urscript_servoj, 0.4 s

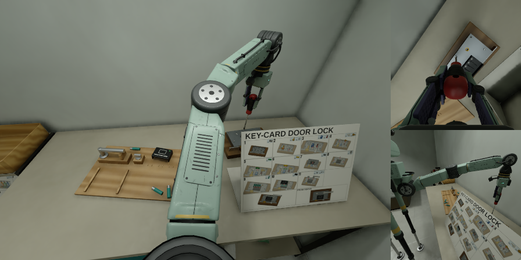R joints 7 108 91 42 -103 -103 -1, 811 -324 987, 0 0 -100, -75 -66 0, 30. Torso joints 618. Base. Camera 239 -9 1355, 74 -8 -66, -10 -99 0
servoj([0.1270, 1.8865, 1.5961, 0.7283, -1.8014, -1.7924, -0.0225])
rq_move(190)
set_torso([0.618])
set_base([0.000, 0.000, 0.0000])

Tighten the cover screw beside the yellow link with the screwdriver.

servoj([0.1320, 1.9010, 1.6389, 0.7262, -1.8441, -1.7758, -1.0136])
rq_move(210)
